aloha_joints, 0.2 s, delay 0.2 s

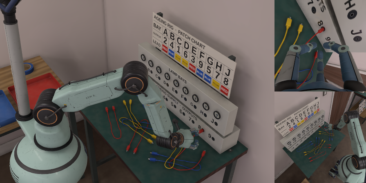R joints 36 56 102 -57 -48 83, 578 -257 853, 82 14 -55, 39 -85 36, 22, tips 0 -20 146, 16 9 145, -17 10 146. Torso joints 312. Base. Camera -317 -1074 2090, 44 64 -63, 82 -57 0
[0.635, 0.986, 1.789, -0.998, -0.840, 1.457, 0.16, 0.000, -0.020, 0.146, 0.016, 0.009, 0.145, -0.017, 0.010, 0.146, 0.312, 0.000, 0.000, 0.000]

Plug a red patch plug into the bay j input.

[0.765, 1.051, 1.551, -1.537, -0.814, 1.738, 0.17, 0.000, -0.020, 0.146, 0.018, 0.010, 0.147, -0.018, 0.011, 0.147, 0.312, 0.000, 0.000, 0.000]
